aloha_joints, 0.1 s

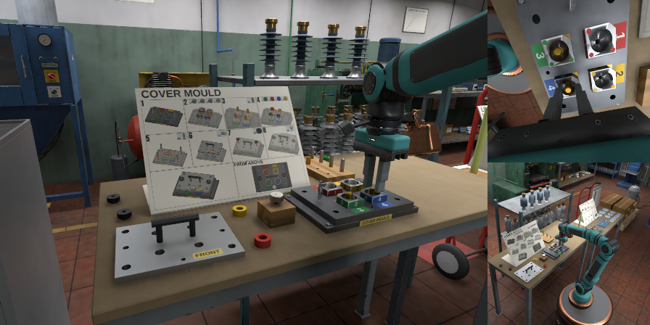R joints 31 -18 125 0 74 74, 402 -202 65, 0 0 -100, 97 -26 0, 24. Base. Camera 81 434 315, 75 -60 -30, -62 -78 1
[0.535, -0.321, 2.174, 0.000, 1.286, 1.296, 0.22, 0.000, 0.000, 0.000]

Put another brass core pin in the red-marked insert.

[0.555, -0.310, 2.123, -0.001, 1.327, 1.302, 0.22, 0.000, 0.000, 0.000]
